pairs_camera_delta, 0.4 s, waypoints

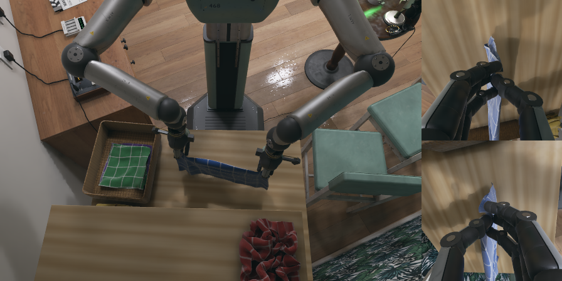R -116 42 1131, -1 50 86, 19 -85 49, 0, tips 0 -9 145, 23 -2 145, 0 8 148, -23 -4 145. L 204 110 1089, -2 50 87, -31 82 -48, 0, tips 0 9 145, 23 5 144, 0 -7 149, -23 4 144. Base. Camera 2008, -3 -38 -93

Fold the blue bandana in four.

R: position x=-14 y=-5 z=-7 rotation rx=-2.6 ry=+1.5 rz=+5.0 grip=+1 thumb thumb_x=+0 thumb_y=+10 thumb_z=-5 index index_x=+0 index_y=+0 index_z=+0 middle middle_x=+0 middle_y=-11 middle_z=-4 ring ring_x=+0 ring_y=-2 ring_z=-1 | L: position x=-22 y=+27 z=-14 rotation rx=-2.2 ry=+1.6 rz=+6.6 thumb thumb_x=+0 thumb_y=-11 thumb_z=-5 index index_x=+0 index_y=+0 index_z=+0 middle middle_x=+0 middle_y=+12 middle_z=-5 ring ring_x=+0 ring_y=+0 ring_z=+0 | base forward=+0 left=+0 turn_left=+0.0
